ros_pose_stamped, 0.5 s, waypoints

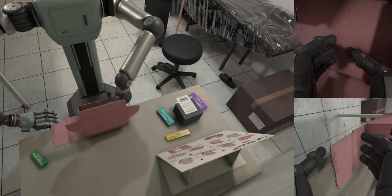R 482 -256 28, -1 78 -63, 1 63 77, 61, tips 0 -40 145, 23 39 147, 0 39 146, -23 38 147. L 561 22 26, -16 -36 -92, -3 93 -36, 21, tips 0 19 143, 23 -20 147, 0 -20 147, -23 -20 147. Base. Camera 1057 -25 898, -51 28 -81, 39 92 7
right_pose: {position: {x: 0.4824, y: -0.2563, z: 0.0283}, orientation: {x: -0.004, y: -0.903, z: -0.429, w: 0.005}}
right_gripper: {position: 0.0611}
right_thumb: {thumb_x: 0.0000, thumb_y: -0.0399, thumb_z: 0.1448}
right_index: {index_x: 0.0230, index_y: 0.0388, index_z: 0.1467}
right_middle: {middle_x: 0.0000, middle_y: 0.0389, middle_z: 0.1462}
right_ring: {ring_x: -0.0230, ring_y: 0.0383, ring_z: 0.1465}
left_pose: {position: {x: 0.5614, y: 0.0217, z: 0.0258}, orientation: {x: 0.001, y: -0.979, z: 0.186, w: 0.080}}
left_gripper: {position: 0.0213}
left_thumb: {thumb_x: 0.0000, thumb_y: 0.0188, thumb_z: 0.1432}
left_index: {index_x: 0.0230, index_y: -0.0201, index_z: 0.1469}
left_middle: {middle_x: 0.0000, middle_y: -0.0202, middle_z: 0.1471}
left_ring: {ring_x: -0.0230, ring_y: -0.0199, ring_z: 0.1471}
base: {forward: 0.0000, left: 0.0000, turn_left: 0.000}

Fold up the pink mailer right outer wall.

right_pose: {position: {x: 0.4844, y: -0.2068, z: 0.0572}, orientation: {x: -0.006, y: -0.875, z: -0.484, w: 0.000}}
right_gripper: {position: 0.0620}
right_thumb: {thumb_x: 0.0000, thumb_y: -0.0404, thumb_z: 0.1448}
right_index: {index_x: 0.0230, index_y: 0.0385, index_z: 0.1467}
right_middle: {middle_x: 0.0000, middle_y: 0.0396, middle_z: 0.1462}
right_ring: {ring_x: -0.0230, ring_y: 0.0387, ring_z: 0.1465}
left_pose: {position: {x: 0.5586, y: 0.0247, z: 0.0103}, orientation: {x: 0.003, y: -0.979, z: 0.186, w: 0.087}}
left_gripper: {position: 0.0496}
left_thumb: {thumb_x: 0.0000, thumb_y: 0.0478, thumb_z: 0.1486}
left_index: {index_x: 0.0230, index_y: -0.0200, index_z: 0.1469}
left_middle: {middle_x: 0.0000, middle_y: -0.0197, middle_z: 0.1462}
left_ring: {ring_x: -0.0230, ring_y: -0.0197, ring_z: 0.1472}
base: {forward: 0.0002, left: 0.0000, turn_left: 0.000}
